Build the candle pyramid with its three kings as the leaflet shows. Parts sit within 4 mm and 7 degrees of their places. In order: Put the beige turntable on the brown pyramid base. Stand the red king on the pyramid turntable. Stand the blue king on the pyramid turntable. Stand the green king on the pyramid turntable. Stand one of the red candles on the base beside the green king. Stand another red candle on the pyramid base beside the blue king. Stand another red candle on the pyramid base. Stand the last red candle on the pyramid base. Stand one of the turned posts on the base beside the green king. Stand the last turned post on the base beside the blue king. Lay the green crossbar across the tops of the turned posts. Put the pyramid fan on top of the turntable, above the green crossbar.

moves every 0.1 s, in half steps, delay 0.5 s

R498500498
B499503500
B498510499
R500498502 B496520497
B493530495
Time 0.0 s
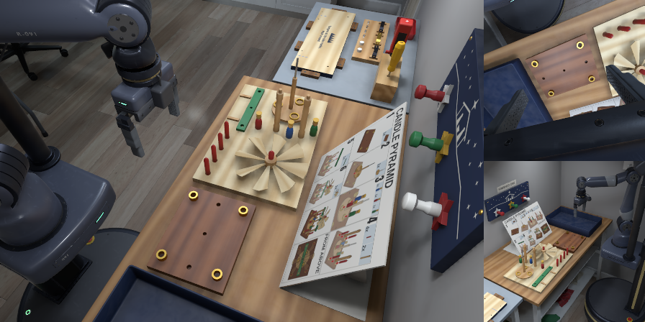C550 R458615365500600500542500591110e376543354

B490539494
B489546494
B488553493
B487558491
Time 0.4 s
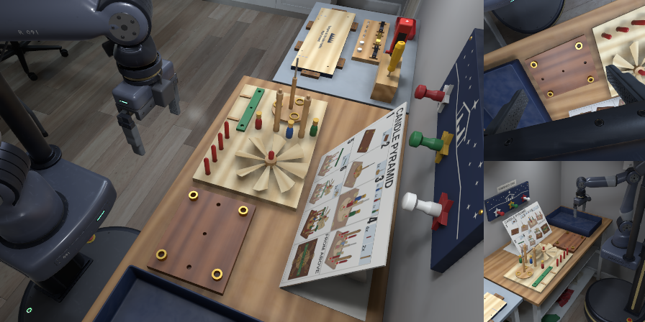C550 R459615369500600500543500590110e376543358

B486562491
B485565491
B485566491
B485566490
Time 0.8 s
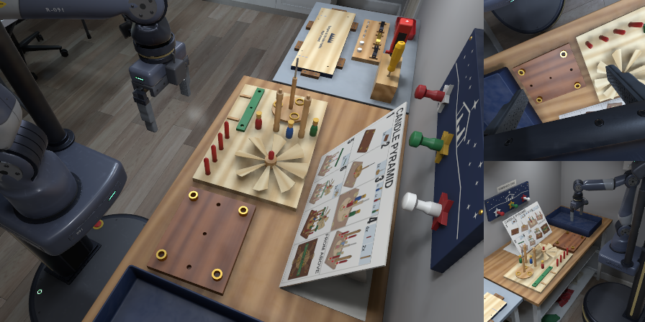C550 R463615387500600500544500590110e381543377

B486562491
B486560491
B487556492
B489548493
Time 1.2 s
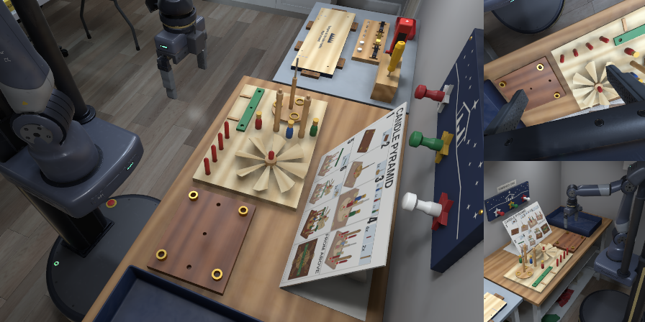C550 R470615412500600500547500588110e387543405

B491540494
B493531495
B494523497
B497513498
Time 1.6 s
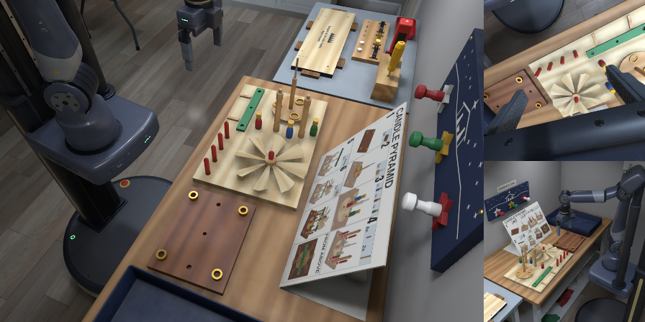C550 R478615436500600499549500587110e394543430

hold
hold
hold
hold
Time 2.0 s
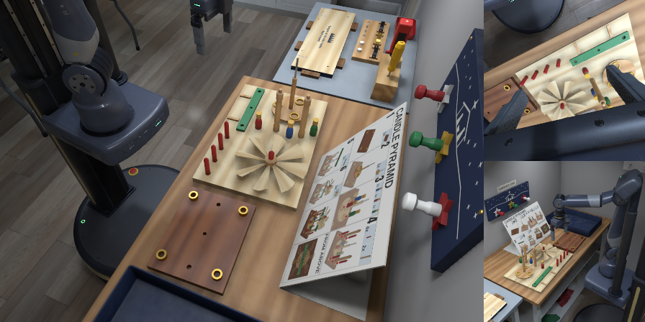C550 R482615449500600500551500586110e398543444

R515490504500500498460
R535482510498500498460
R558482517498500498460
R577486522497500495460
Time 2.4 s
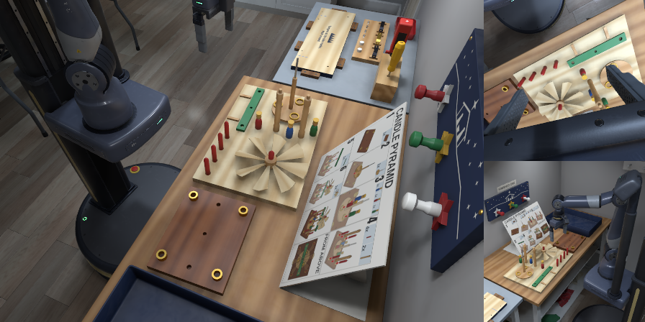C550 R482615449500600500551500586110e399543445

R593492525497500493460
R597500526495500491460
R594520523495500491460
R586540520496500489460
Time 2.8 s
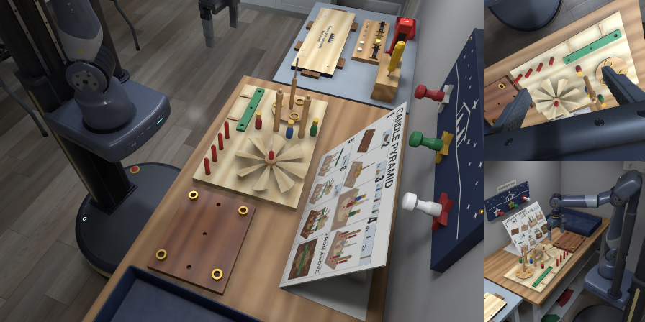C550 R489612451502600499551500586090e405544446

R586552518496500489466
R580554519495502491500
R572556518495502493500
R564552516497500493500
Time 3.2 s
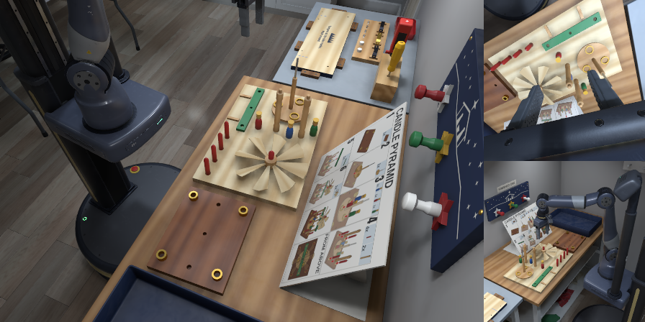C550 R510613457507600496551501586054e423547449

R549542510
R534534505499500496500
R516518503
hold
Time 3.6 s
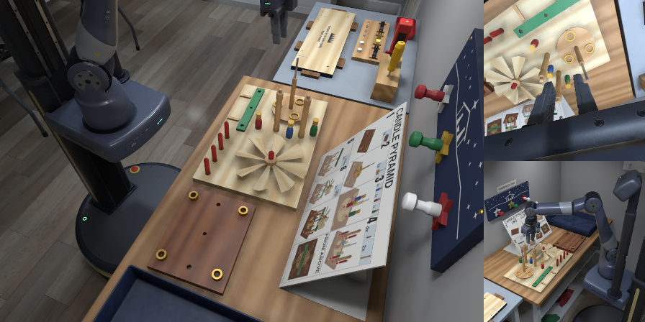C550 R528624461512599492552501586020e439554452

hold
hold
hold
R496498497
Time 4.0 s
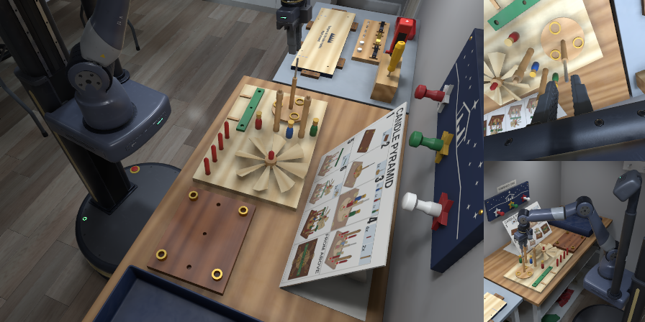C550 R536632463515598490552501586020e446559454

R494496497
hold
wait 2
R503520496
R505540495
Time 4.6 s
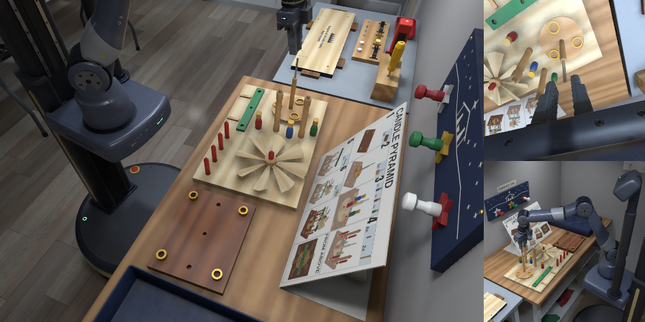C550 R536632463515598491552500586020e446558454

R507552493
R507554493
R505556493
R505548495
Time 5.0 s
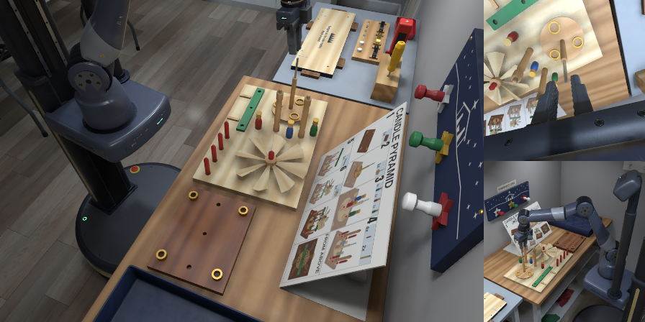C550 R536633463515598491552500586020e446559454

R503536494
R501524496
R500510498
hold
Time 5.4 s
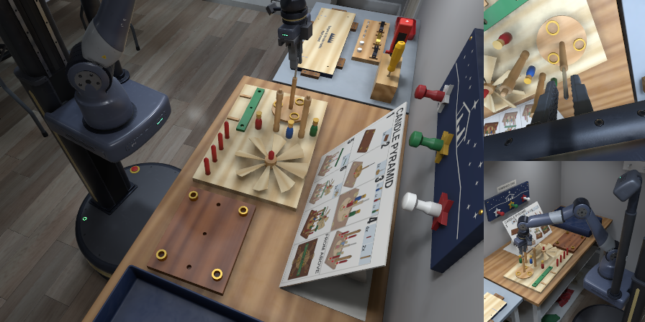C550 R538645462515598491552501586020e450562454

hold
R498498500500500500480
hold
hold
